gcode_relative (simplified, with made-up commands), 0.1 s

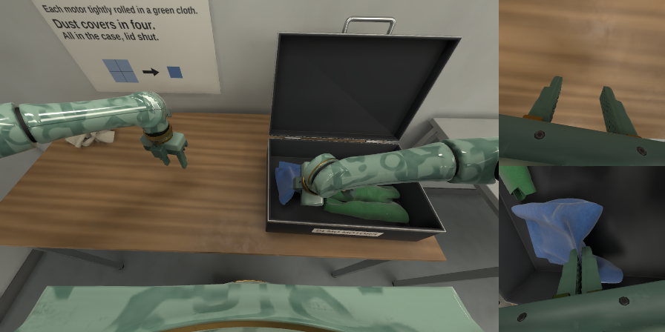R 406 -166 100, 36 -3 -93, -93 5 -36, 3. L 482 240 137, -1 0 -100, -19 -98 0, 50. Base. Head 0 54. Camera 119 0 627, 58 0 -81, 0 -100 0

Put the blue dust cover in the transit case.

T1 G91 G1 X0.6 Y0.3 Z-8.8 A0.0 B0.0 C0.0 S2.6
